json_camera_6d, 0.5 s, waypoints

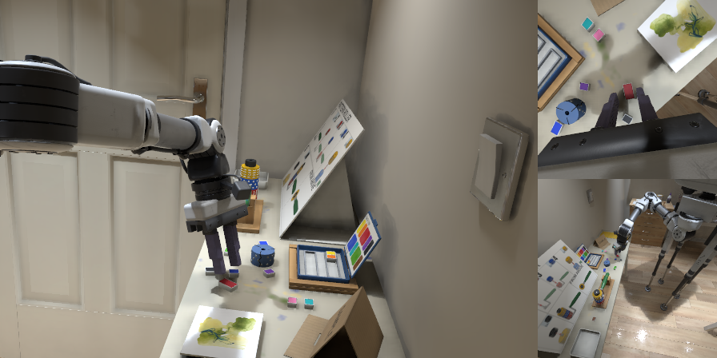R -74 149 883, 18 98 12, -58 20 -79, 32. Base. Camera 464, 9 -95 -31
{"arm": {"position": [-0.074, 0.149, 0.883], "rotation": [0.796, -0.071, -0.602, -0.579, 0.204, -0.790], "gripper": 0.032}, "base": [0.000, 0.000, 0.000]}

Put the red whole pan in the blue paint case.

{"arm": {"position": [-0.073, 0.177, 0.888], "rotation": [0.791, -0.070, -0.607, -0.585, 0.202, -0.786], "gripper": 0.028}, "base": [0.000, 0.000, 0.000]}
